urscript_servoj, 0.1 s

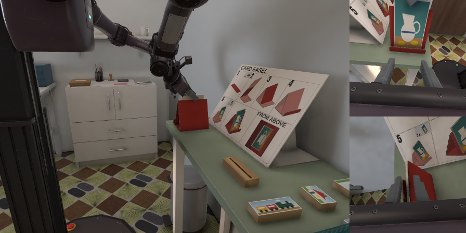R joints 86 17 -118 107 -32 -58 -14, 510 53 143, 74 25 -62, 3 -94 -34, 23. L joints 53 57 -72 69 -59 44 -169, 503 239 105, 3 -85 -53, -100 -3 0, 50. Torso joints 797. Base. Camera 216 -767 328, 24 92 -30, 97 -25 1
servoj([1.5004, 0.2929, -2.0509, 1.8624, -0.5642, -1.0046, -0.2445]) # right
rq_move(203) # right
servoj([0.9190, 0.9933, -1.2581, 1.2084, -1.0341, 0.7701, -2.9413]) # left
rq_move(138) # left
set_torso([0.797])
set_base([0.000, 0.000, 0.0000])

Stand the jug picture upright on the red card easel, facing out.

servoj([1.5032, 0.3260, -2.0101, 1.9127, -0.6276, -1.0243, -0.2255]) # right
rq_move(197) # right
servoj([0.9180, 0.9940, -1.2572, 1.2099, -1.0333, 0.7691, -2.9404]) # left
